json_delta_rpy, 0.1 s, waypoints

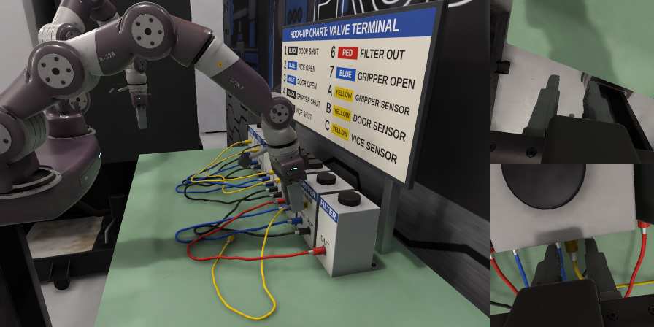R 612 -235 106, 23 0 -97, -2 -100 0, 30. L 251 423 164, 0 1 -100, 18 -98 -1, 30. Base. Camera 345 -841 448, 23 91 -35, 97 -25 -1

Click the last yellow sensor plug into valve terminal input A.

{"right": {"position": {"x": -55.8, "y": 0.5, "z": 18.2}, "rotation": {"roll": 0.1, "pitch": 1.2, "yaw": 7.5}, "grip": 0.32}, "left": {"position": {"x": 0.4, "y": 0.0, "z": -0.1}, "rotation": {"roll": -0.1, "pitch": -0.6, "yaw": 0.0}}, "base": {"forward": 0.4, "left": 0.0, "turn_left": 0.0}}
